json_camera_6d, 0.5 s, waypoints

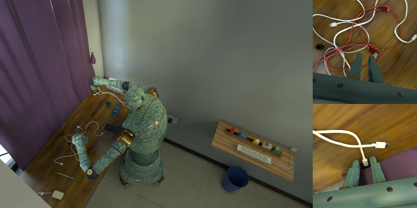R -624 -140 2336, -33 39 86, -68 54 -50, 24. L -618 309 1930, -15 19 97, 99 -2 15, 15. Base. Camera 2120, 12 -59 -80
{"right": {"position": [-0.624, -0.140, 2.336], "rotation": [0.656, 0.750, -0.090, -0.681, 0.536, -0.500], "gripper": 0.024}, "left": {"position": [-0.618, 0.309, 1.930], "rotation": [-0.046, -0.981, 0.189, 0.988, -0.017, 0.151], "gripper": 0.015}, "base": [0.000, 0.000, 0.000]}

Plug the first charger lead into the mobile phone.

{"right": {"position": [-0.624, -0.140, 2.336], "rotation": [0.657, 0.748, -0.091, -0.680, 0.537, -0.499], "gripper": 0.020}, "left": {"position": [-0.619, 0.309, 1.930], "rotation": [-0.045, -0.982, 0.186, 0.988, -0.016, 0.151], "gripper": 0.015}, "base": [0.000, 0.000, 0.000]}
